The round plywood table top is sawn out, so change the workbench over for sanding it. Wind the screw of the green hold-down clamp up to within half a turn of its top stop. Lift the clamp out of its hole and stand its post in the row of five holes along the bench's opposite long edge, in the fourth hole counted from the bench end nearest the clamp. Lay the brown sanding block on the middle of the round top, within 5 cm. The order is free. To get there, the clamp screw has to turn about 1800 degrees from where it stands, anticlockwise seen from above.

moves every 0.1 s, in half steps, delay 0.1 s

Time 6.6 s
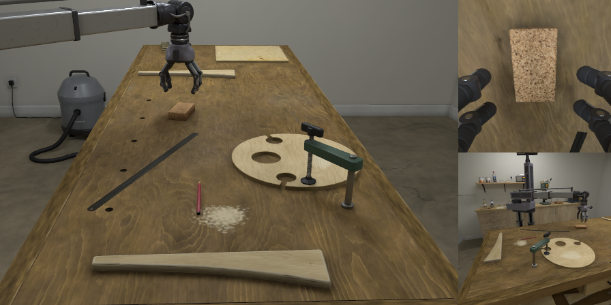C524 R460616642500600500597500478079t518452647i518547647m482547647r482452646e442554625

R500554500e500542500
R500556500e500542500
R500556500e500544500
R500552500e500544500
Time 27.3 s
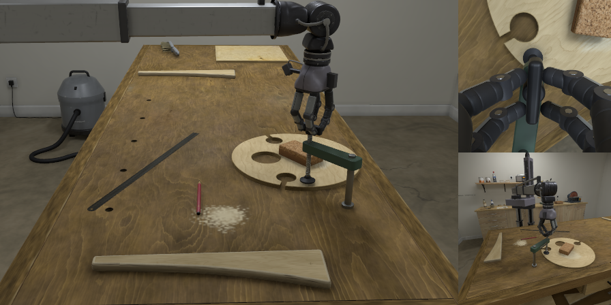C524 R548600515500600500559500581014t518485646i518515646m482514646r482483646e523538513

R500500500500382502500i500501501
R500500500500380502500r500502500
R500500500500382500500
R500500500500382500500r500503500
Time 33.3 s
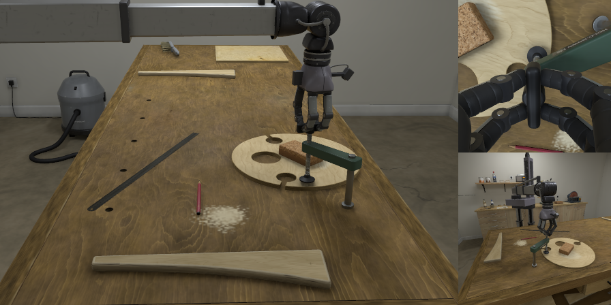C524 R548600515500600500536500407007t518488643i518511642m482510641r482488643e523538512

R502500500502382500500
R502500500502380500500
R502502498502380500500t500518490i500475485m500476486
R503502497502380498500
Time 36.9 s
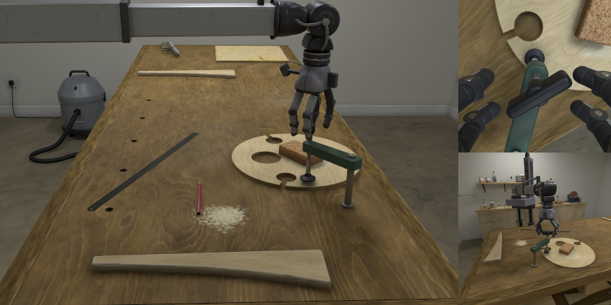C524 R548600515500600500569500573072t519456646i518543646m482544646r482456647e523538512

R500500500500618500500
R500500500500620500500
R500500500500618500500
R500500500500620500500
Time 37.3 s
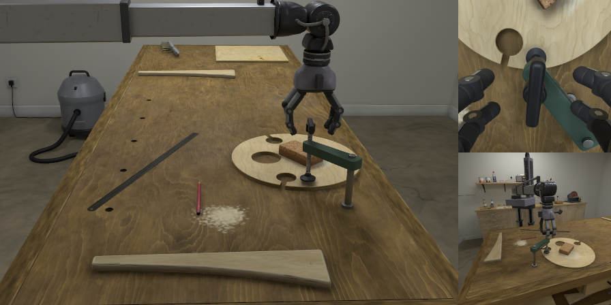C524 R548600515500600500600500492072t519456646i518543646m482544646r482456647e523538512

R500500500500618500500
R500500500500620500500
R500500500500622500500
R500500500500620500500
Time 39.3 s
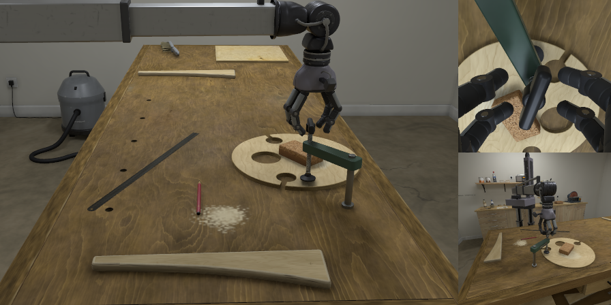C524 R548600514500600500403500474047t519468646i518530646m482531646r482469646e523538512

R500484500t500499500r500498500e502484500
hold
hold
hold
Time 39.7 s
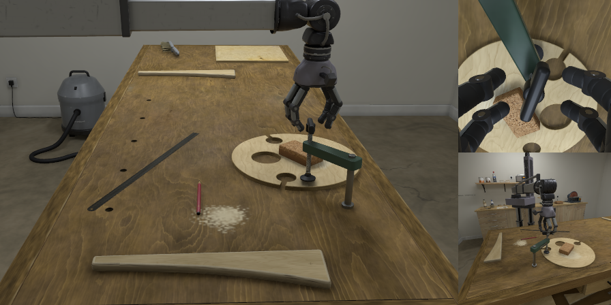C524 R548597514500600500403500474051t519466647i518533647m482534646r482466647e523536512

hold
Rt500503500i500497500m500497500r500503500
R500500500500490500500t500509500i500492500m500492500r500508500
R500500500500450500500t500512500i500488500m500488500r500512500
R500500500500408500500t500512500i500488500m500488500r500512500
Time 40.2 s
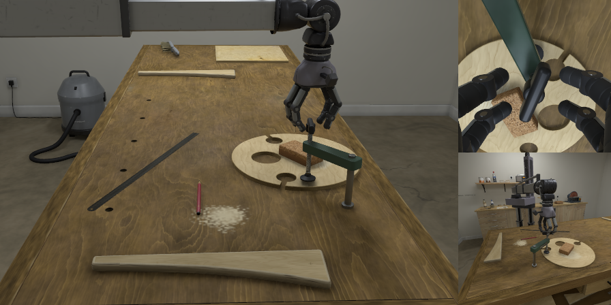C524 R548597514500600500409500458038t519474647i518527647m482528647r482472647e523536512

R500500500500388500500i500489500m500488500r500512500
R500500500500382500500t500505498i500491497m500492497r500510497
R500500500500384500500t500514493i500478489m500479490r500523489
R500500500500380500500t500523487i500466480m500469481r500534480
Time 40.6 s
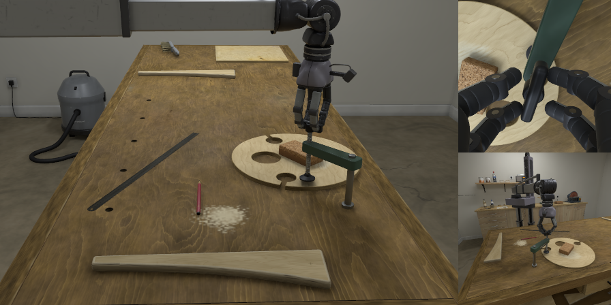C524 R548597515500600500472500404015t519484645i518515644m482513644r482484645e523536512

R500500500500380500500t500521488m500472483r500531481
R500500500500382500500t500518490m500474485
R500500500500380500500i500473484m500474485r500529483
R500500500500380500500
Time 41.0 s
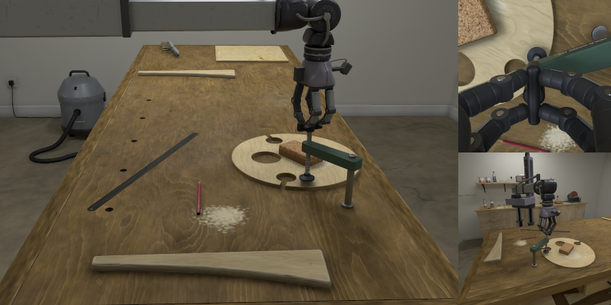C524 R548597515500600500547500412007t519488642i518511642m482510641r482487642e523536512

R500500500500380500500t500518490
R502500500500382500500
R502500498500380500500
R503500497502382500500
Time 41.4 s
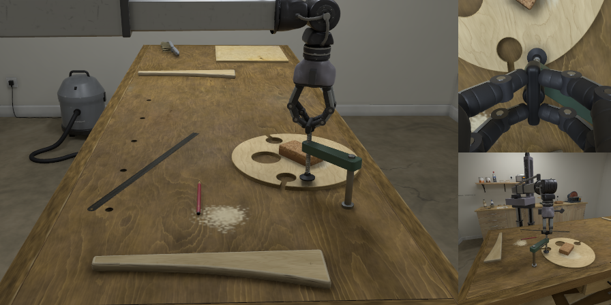C524 R547597515500600500598500482007t519488642i518511642m482510641r482487642e523536512

R503500497502380500500
R503502497502380500500
R503502497500380500500
R505502497500384500500
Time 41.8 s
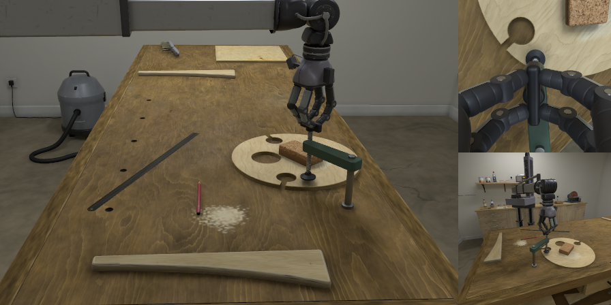C524 R547597515500600500575500566007t519488642i518511642m482510641r482488642e523536512

R503502497502382500500
R503502495502382502500
R503502495500380502500
R505502497500378500500
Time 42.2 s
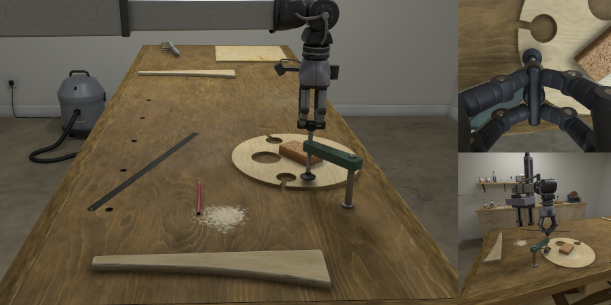C524 R547597515500600500497500600007t519489642i518511642m482510641r482488641e522536512

R505502497500380500500i500472483r500528485
R503502497500382500500
R503502497500382502500
R503502497500386502500
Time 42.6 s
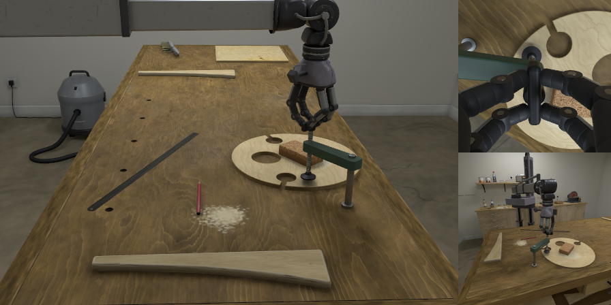C524 R547597515500600500420500560007t519489642i518511642m482511642r482488642e522536512

R503502497500408500500
R503502497500440500500t500513494i500478488m500479489r500522489
R502502498500470500500t500504498i500492497m500492497r500508497
Rt500499500i500500501m500501500r500501500
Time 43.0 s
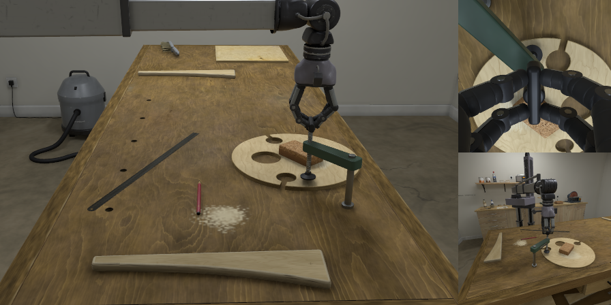C524 R548597515500600499400500505007t519488642i518511642m482511642r482488642e523536512

Rt500499500i500501500m500501500r500499500
R502502498502506500500t500499500i500501500m500502500r500499500
R502500498502518500500t500498500i500501500m500502500r500498500
R500500500500538500500t500493501i500507501m500507501r500493501
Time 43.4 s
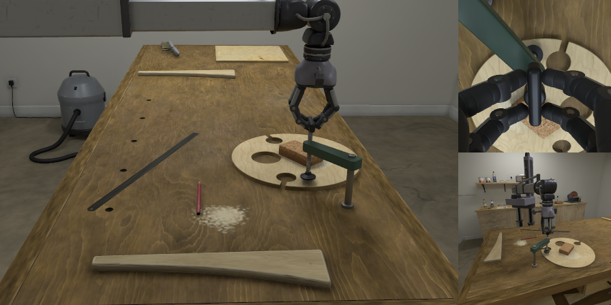C524 R548597515500600500400500507011t519486642i518514643m482514643r482486643e523536512

R500500500500572500500t500482504i500517503m500518503r500485503
R500500500500602500500t500472503i500522503m500527503r500479503
R500500500500614500500t500473503i500523503m500530502r500477503
R500500500500620500500t500486501i500516501m500516501
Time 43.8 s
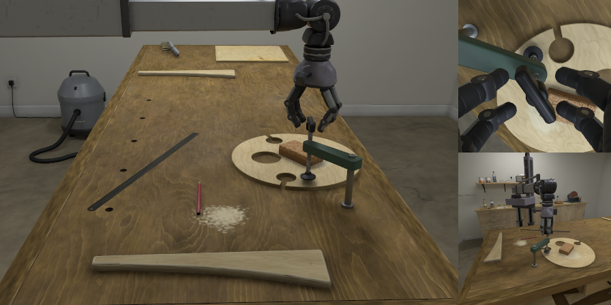C524 R548597514500600500421500562051t519464646i518530646m482534646r482470646e523536512

R500500500500618500500t500497500i500510500m500505500
R500500500500620500500r500496500
R500500500500620500500t500501500r500498500
R500500500502620500500i500501500
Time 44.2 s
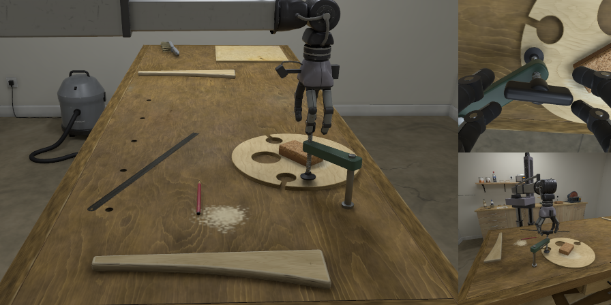C524 R548597514500600500499500600071t519456646i518543646m482544646r482457647e523536512

R500500500502620500500r500499500
R500500500500620500500
R500500500500618502500
R500500500500618500500
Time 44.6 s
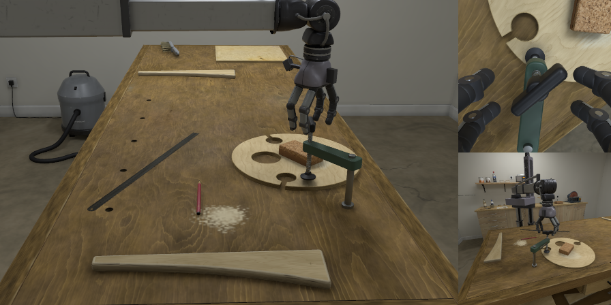C524 R548597515500600500578500563072t519456646i518544646m482544646r482457647e523536512

R500500500500618500500
R500500500500618500500
R500500500500618500500
R500500500500620500500
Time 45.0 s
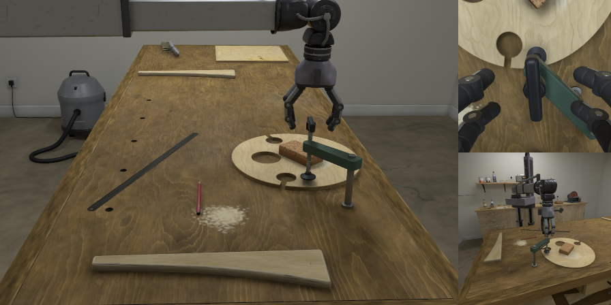C524 R548597515500600500598500479072t519456646i518544646m482544646r482457647e523536512

R500500500500618500500
R500500500500618500500
R500500500500618500500
R500500500500618500500
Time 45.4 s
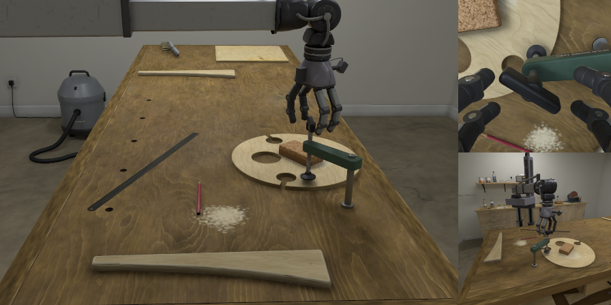C524 R548597515500600500544500410072t519456646i518544646m482544646r482457647e523536512

R500500500500618500500
R500500500500620500500
R500500500500618500500
R500500500500620500500t500503500i500497500m500497500r500503500
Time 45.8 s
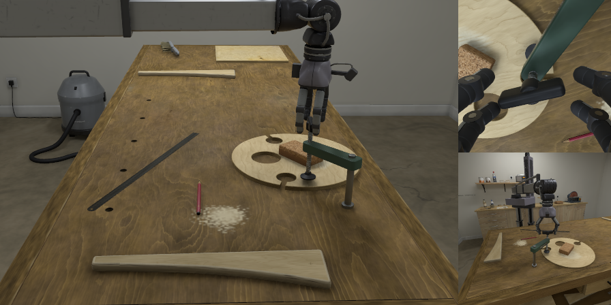C524 R548597515500600500458500409072t519456646i518544646m482544646r482457647e523536512

R500500500500618500500t500509500i500491500m500491500r500508500
R500500500498612500500t500512500i500488500m500488500r500512500
R500500500498568500500t500512500i500488500m500488500r500512500
R500500500500524500500t500512500i500488500m500488500r500512500
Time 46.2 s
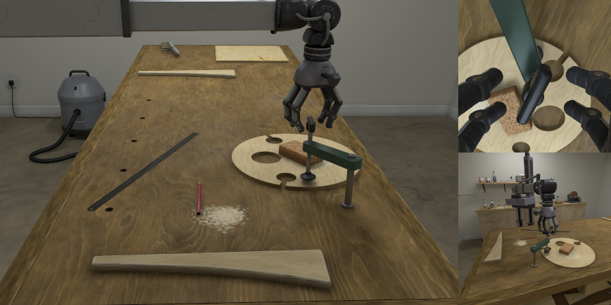C524 R548597515500600500404500473050t519467647i518533646m482534646r482467647e523536512

Rt500512500i500488500m500488500r500512500
R500500500500500500500t500512500i500488500m500488500r500512500
Rt500505500i500489500m500489500r500511500
Rt500505500i500495500m500496500r500505500
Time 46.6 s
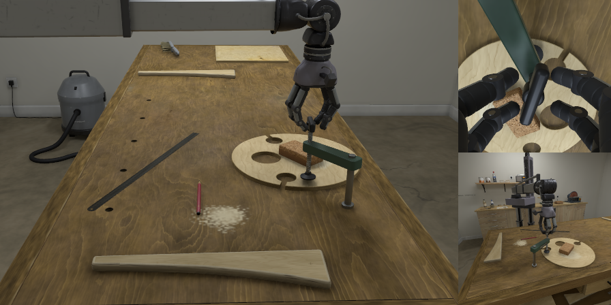C524 R548597515500600500403500474026t519480647i518522647m482522646r482478647e523536512

Rt500503500i500499500m500496500r500501500
Rt500507498i500491497m500492497r500510496
R500500500500492500500t500513494i500480491m500481492r500521491
R500500500500450500500t500516493i500474488m500477489r500527488
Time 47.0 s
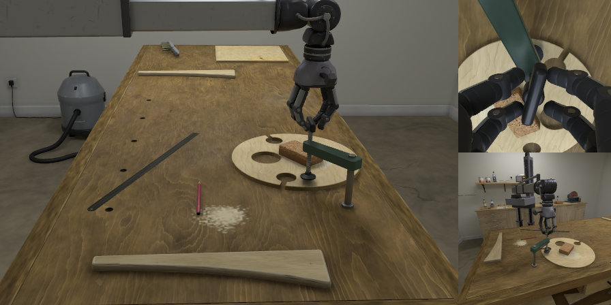C524 R548597515500600500404500472010t519487645i518513645m482512644r482486645e523536512

R500500500500406500500t500510495i500483492m500485493r500518492
R500500500500386500500t500503499i500493498m500495498r500508497
R498500500500382500500t500502499i500495498m500496498r500506497
R498500500500380500500
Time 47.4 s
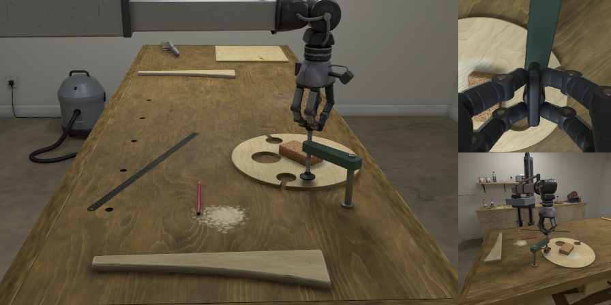C524 R548597515500600500442500418009t519488644i518512644m482511644r482486645e523536512

R498500500500382500500m500496499r500508497
R498500500500380500500t500506498i500492497m500494498r500511496
R498500498500382500500t500508497i500489496m500491497r500514495
R500500498500382500500
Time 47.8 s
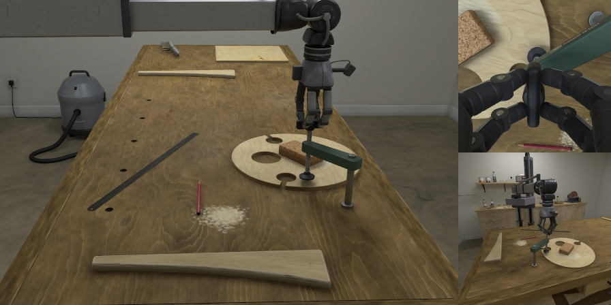C524 R548597515500600500527500404009t519487645i518512644m482511643r482486644e523536512

R500500498500382500500t500507497i500490496r500512496
R502500498500380500500t500506497i500491496m500493497r500511496
R502500498500382500500t500505498i500493497m500494498r500510497
R503500497500382500500m500495499r500510497
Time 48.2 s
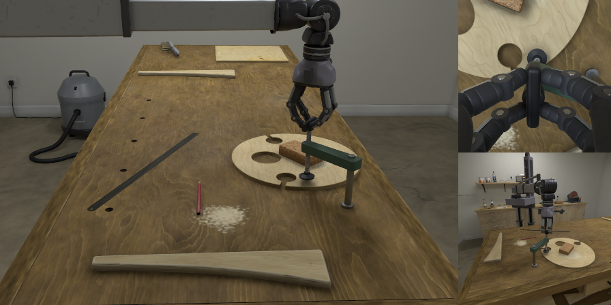C524 R547597515500600500596500472009t519487645i518512644m482510643r482486645e523536512

R503502497500384500500i500494498m500496499r500509497
R503502497502382500500
R505502495502382500500
R505502495500382498500t500504498i500494498
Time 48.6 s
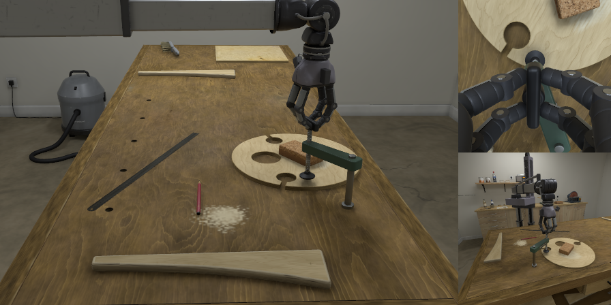C524 R547597515499600500588500548009t519487645i518512644m482511644r482486645e523536512

R505502497500382498500r500508497
R503502497500382500500i500494498
R503502497500380500500i500493497
R503502497500382500500t499504499i500491497m500492497r500509497
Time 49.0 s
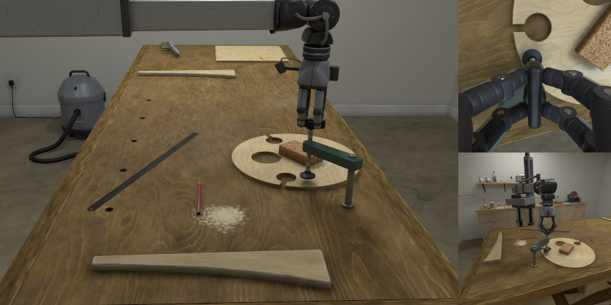C524 R547597515500600500519500598009t519488644i518513645m482512644r482487644e523536512

R503502497500380500500t499505498i500490496m500491496r500510496
R503502497500382500500i500489496m500490496
R503502497500380498500i500490496r500509497
R503500497500380498500t500504498m500491496
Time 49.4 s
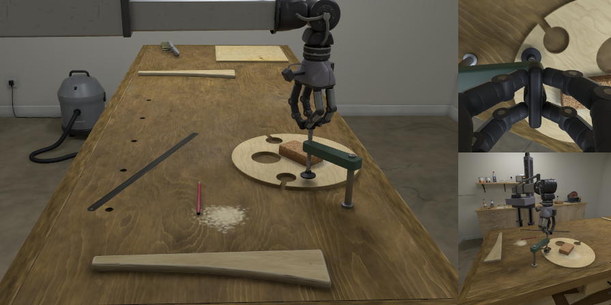C524 R547597515499600500435500576008t518489644i518513644m482512644r482487644e523536512

R503500497500386500500t500503499r500508497
R503502497500410500500i500491497
R502502498500440500500t500503499i500493498m500493497r500506498
R502500498500470500500t500501499i500498499m500498499r500502499
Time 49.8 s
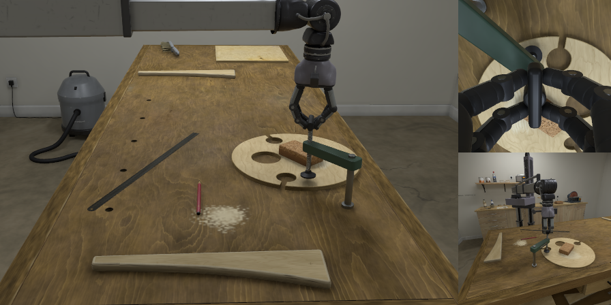C524 R548597515500600500401500512009t518488644i518513644m482512644r482487645e523536512

Rt500499500i500501500m500501500r500499500
Ri500501500m500502500
Rt500498500i500502500m500502500r500498500
Rt500497500i500502500m500502500r500498500
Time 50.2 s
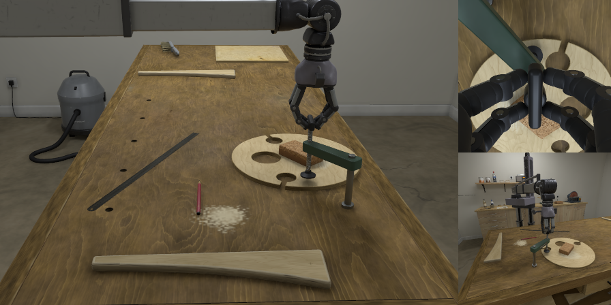C524 R548597514500600500400500504012t518487644i518515645m482514644r482486645e523536512

Rt500493501i500506501m500506501r500493501
Rt500487501i500513501m500513501r500487501
Rt500481502i500518501m500519502r500482501
Rt500479502i500521501m500522502r500479501
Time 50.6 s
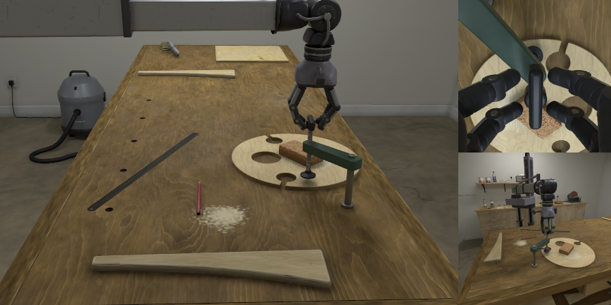C524 R548597514500600500400500504036t518474645i518526646m482525646r482474646e523536512

Rt500483501i500518501m500518501r500482501
Rm500512500
Rt500495500r500494500
hold
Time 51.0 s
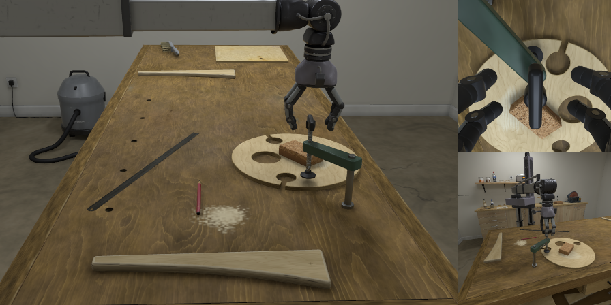C524 R548597514500600500400500504069t518458646i518543647m482542647r482458647e523536512

hold
hold
R500500500500506500500
R500500500500522500500
R500500500500542500500
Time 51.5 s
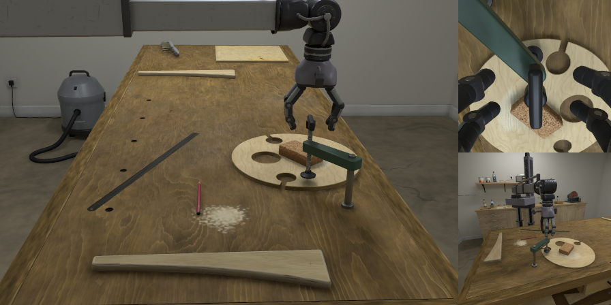C524 R548597514500600500400500508071t518456647i518544647m482544646r482456647e523536512

R500500500500566500500
R500500500500584500500
R500500500500592500500
R500500500500596500500
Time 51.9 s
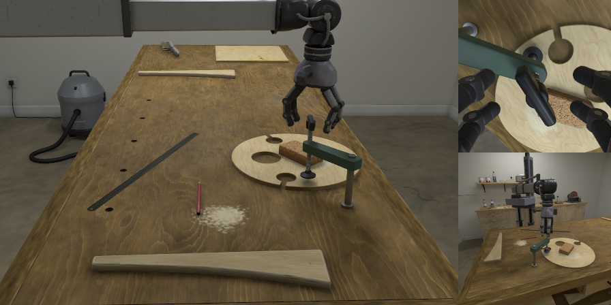C524 R548597514500600500418500557071t518456647i518544647m482544646r482456647e523536512

R500500500500600500500
R500500500500598500500
R500500500500598500500
R500500500500598500500
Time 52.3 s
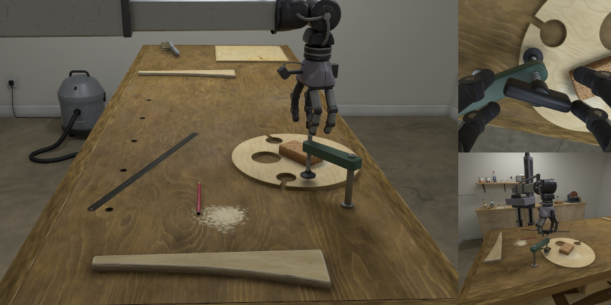C524 R548597514500600500478500598071t518456647i518544647m482544646r482456647e523536512

R500500500500600500500
R500500500500594500500
R500500500500588500500
R503500497500576500500
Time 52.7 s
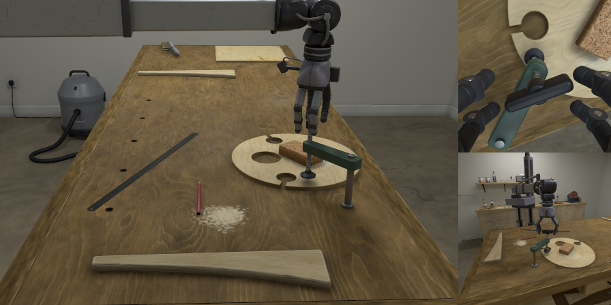C524 R548597514500600500549500587071t518456647i518544647m482544646r482456647e523536512

R515500482500556500500
R527500465500538500500
R540502448500520500500
R543500445t500504500i500496500m500496500r500504500
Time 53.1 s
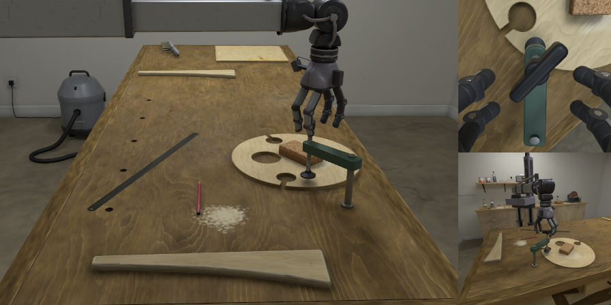C524 R552597509500600500578500563071t518456647i518544647m482544646r482456647e526536508

R537500455t500510500i500491500m500490500r500509500
R524500468t500502500i500497500m500496500r500503500
R511500485t500512498i500483497m500482497r500517497
Rt500503500i500497500m500498500r500503500
